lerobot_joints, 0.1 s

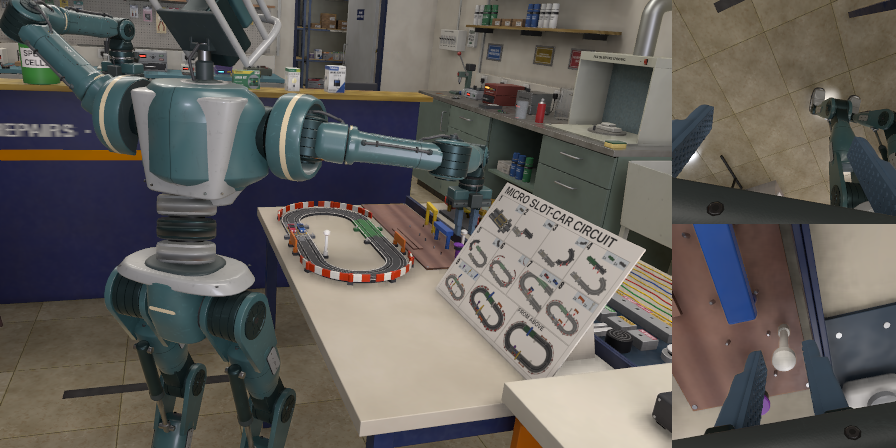R joints 75 70 -83 69 -92 82 -36, 466 -541 69, 0 0 -100, 57 -82 0, 30. L joints 13 129 -9 107 128 -85 8, 326 445 320, 0 0 -100, 0 -100 0, 110. Torso joints 430. Base. Camera -1078 -675 581, 90 29 -33, 33 -94 6
{"right_j1.pos": 75.5, "right_j2.pos": 70.1, "right_j3.pos": -83.2, "right_j4.pos": 68.9, "right_j5.pos": -92.4, "right_j6.pos": 82.0, "right_j7.pos": -35.9, "right_grip.pos": 28, "left_j1.pos": 12.7, "left_j2.pos": 128.8, "left_j3.pos": -8.8, "left_j4.pos": 107.4, "left_j5.pos": 128.0, "left_j6.pos": -85.0, "left_j7.pos": 8.3, "left_grip.pos": 100, "t1.pos": 430.3, "forward.pos": 0.0, "left.pos": 0.0, "turn_left.pos": 0.0}

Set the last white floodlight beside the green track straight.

{"right_j1.pos": 74.8, "right_j2.pos": 69.9, "right_j3.pos": -83.4, "right_j4.pos": 68.7, "right_j5.pos": -92.3, "right_j6.pos": 81.1, "right_j7.pos": -36.0, "right_grip.pos": 28, "left_j1.pos": 12.8, "left_j2.pos": 128.8, "left_j3.pos": -8.8, "left_j4.pos": 107.4, "left_j5.pos": 128.0, "left_j6.pos": -85.0, "left_j7.pos": 8.3, "left_grip.pos": 100, "t1.pos": 430.3, "forward.pos": 0.0, "left.pos": 0.0, "turn_left.pos": 0.0}
